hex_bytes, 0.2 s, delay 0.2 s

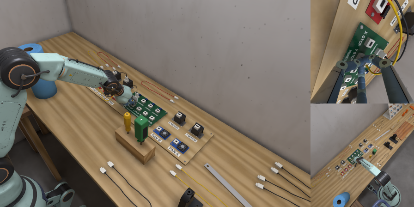R -98 770 821, 33 85 41, 60 -52 61, 3, tips 0 -3 144, 12 3 146, -13 4 145. Base. Camera 1679, 3 69 73, 100 -4 0

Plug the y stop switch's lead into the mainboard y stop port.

7FB7EF80577E8067FCF46800800800800800800800800800800800800
